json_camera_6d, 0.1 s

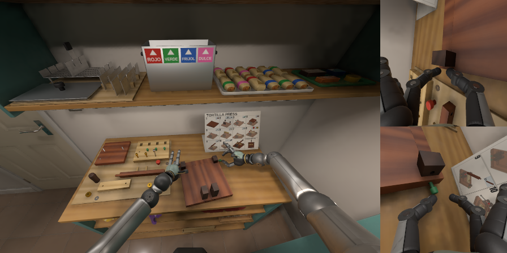R 238 221 891, -67 14 72, 13 -94 31, 24, tips 0 -23 145, 23 103 129, 0 19 146, -23 102 130. L -73 260 811, 23 0 97, 14 99 -4, 9, tips 0 14 145, 23 -102 129, 0 -13 147, -23 -99 133. Base. Head 0 41. Camera 797, 0 -75 -66
{"right": {"position": [0.238, 0.221, 0.891], "rotation": [-0.726, -0.301, -0.618, 0.131, -0.943, 0.305], "gripper": 0.024, "thumb": [0.000, -0.023, 0.145], "index": [0.023, 0.103, 0.129], "middle": [0.000, 0.019, 0.146], "ring": [-0.023, 0.102, 0.130]}, "left": {"position": [-0.073, 0.260, 0.811], "rotation": [0.962, -0.148, -0.231, 0.143, 0.989, -0.039], "gripper": 0.009, "thumb": [0.000, 0.014, 0.145], "index": [0.023, -0.102, 0.129], "middle": [0.000, -0.013, 0.147], "ring": [-0.023, -0.099, 0.133]}, "base": [0.000, 0.000, 0.000], "head": [-0.001, 0.717]}

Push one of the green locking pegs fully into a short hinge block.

{"right": {"position": [0.237, 0.219, 0.892], "rotation": [-0.726, -0.302, -0.617, 0.136, -0.944, 0.302], "gripper": 0.021, "thumb": [0.000, -0.020, 0.144], "index": [0.023, 0.103, 0.129], "middle": [0.000, 0.019, 0.146], "ring": [-0.023, 0.103, 0.128]}, "left": {"position": [-0.073, 0.261, 0.811], "rotation": [0.962, -0.147, -0.231, 0.142, 0.989, -0.038], "gripper": 0.009, "thumb": [0.000, 0.014, 0.145], "index": [0.023, -0.103, 0.129], "middle": [0.000, -0.012, 0.147], "ring": [-0.023, -0.104, 0.128]}, "base": [0.000, 0.000, 0.000], "head": [-0.001, 0.717]}
